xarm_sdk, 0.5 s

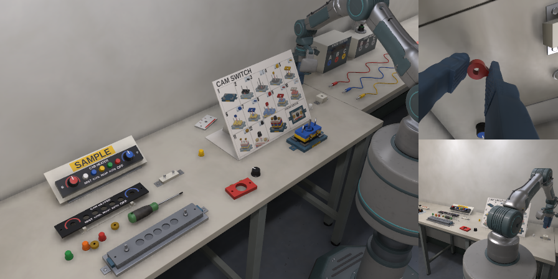R 696 -82 52, -7 3 -100, -91 42 8, 28. Base. Camera -534 1135 956, 69 -41 -59, -51 -86 0
arm.set_servo_cartesian([695.8, -81.9, 52.5, 175.5, 0.1, -114.6])
arm.set_gripper_position(260)
base.move(0.0, 0.0, 0.0)

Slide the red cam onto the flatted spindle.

arm.set_servo_cartesian([589.2, -43.8, 109.1, 175.2, -0.1, -103.2])
arm.set_gripper_position(178)
base.move(0.1, -0.2, 0.0)
